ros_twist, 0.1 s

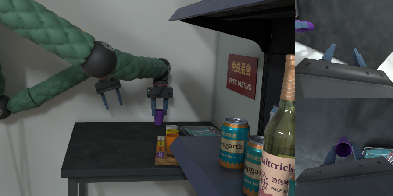R 874 189 881, 0 0 -100, 98 22 0, 47. L 669 226 916, 30 -4 -95, -95 9 -30, 53. Base. Camera 415 -1288 1228, 26 95 -18, 97 -26 3

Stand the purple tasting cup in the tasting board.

right_twist: {linear: {x: -0.012, y: -0.068, z: 0.204}, angular: {x: 0.00, y: 0.00, z: 0.00}}
right_gripper: {position: 0.042}
left_twist: {linear: {x: 0.000, y: 0.000, z: 0.000}, angular: {x: 0.00, y: 0.00, z: 0.00}}
left_gripper: {position: 0.053}
cmd_vel: {linear: {x: 0.000, y: 0.000}, angular: {z: 0.00}}
